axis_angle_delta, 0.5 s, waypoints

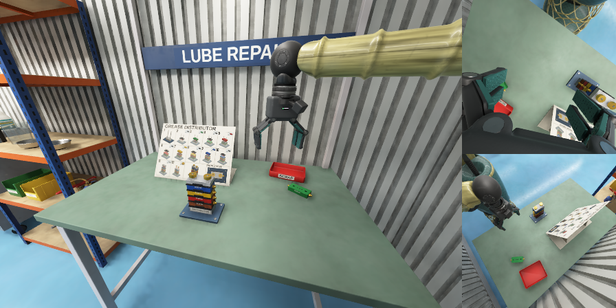R 595 -160 275, 0 0 -100, 0 100 0, 112. Base. Camera 144 -3 435, 93 -2 -38, -3 -100 0

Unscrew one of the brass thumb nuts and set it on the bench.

position: -0.1 0.0 0.0; rotation: -0.52 -0.85 0.05 0.1
base: 2.9 0.0 -0.3
